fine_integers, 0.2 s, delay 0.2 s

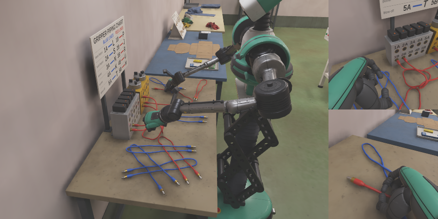R 511 -360 -3, 50 2 -86, 4 -100 0, 0, tips 19 37 107, 20 53 108, 7 45 63, -10 43 56, -22 42 51. L 433 322 180, -1 -50 -87, -100 3 -1, 13, tips 18 -27 106, 17 -67 108, 6 -43 74, -10 -40 66, -22 -39 59. Base. Camera 241 1202 818, 15 -84 -53, -99 -17 0
51096,-36015,-348,-30257,-578,-8194,0,1898,3719,10684,1996,5313,10833,671,4516,6333,-1033,4290,5597,-2218,4166,5115,43305,32237,18007,18984,-19603,5107,1311,1758,-2704,10596,1720,-6694,10798,625,-4336,7421,-991,-4025,6576,-2174,-3932,5922,0,0,0

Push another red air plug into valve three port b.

51070,-36010,-523,-30267,-548,-8155,2145,1697,1986,10832,1642,7418,10701,572,4321,7442,-1025,4056,6718,-2155,3987,5777,43327,32234,17991,18986,-19602,5102,1346,1759,-2677,10634,1715,-6707,10805,624,-4340,7410,-995,-4022,6561,-2155,-3934,5926,8,1,0
